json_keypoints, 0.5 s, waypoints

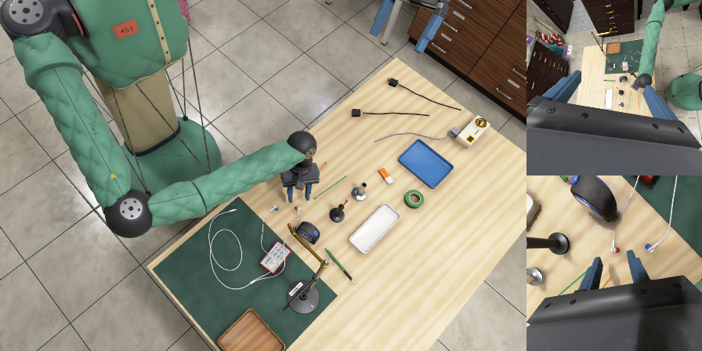R 742 149 58, 32 -18 -93, -49 -87 0, 44. L 742 328 646, 27 -69 -67, -92 2 -39, 110. Camera 1061 -299 1292, -33 29 -90, 61 79 4
{"right": {"points": [703.5, 170.9, 169.3, 757.7, 177.3, 57.7, 726.5, 121.3, 57.7]}, "left": {"points": [710.0, 411.2, 726.1, 682.8, 329.7, 620.1, 802.2, 326.8, 671.2]}}

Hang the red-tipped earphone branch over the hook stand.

{"right": {"points": [704.3, 169.6, 165.3, 758.7, 176.2, 53.8, 727.6, 120.2, 53.7]}, "left": {"points": [709.8, 411.6, 726.0, 682.6, 330.1, 619.9, 802.0, 327.2, 671.2]}}
